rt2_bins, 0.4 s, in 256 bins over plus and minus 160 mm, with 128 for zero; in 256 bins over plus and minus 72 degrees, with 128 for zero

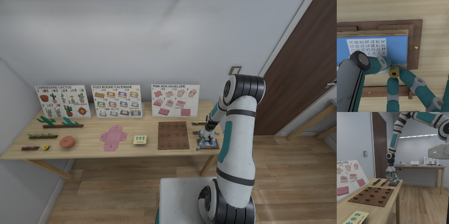R 509 -109 47, 0 0 -100, 83 56 0, 21, tips 0 -19 147, 112 -37 130, 11 15 146, -11 15 147, -113 -36 129. Base. Camera 21 184 936, 66 -2 -75, -3 -100 0

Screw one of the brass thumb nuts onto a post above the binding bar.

0 128 129 128 128 127 209 222 128 128 128 128 128 128 128 128 128 128 128 128 128 128 128 128 128 128
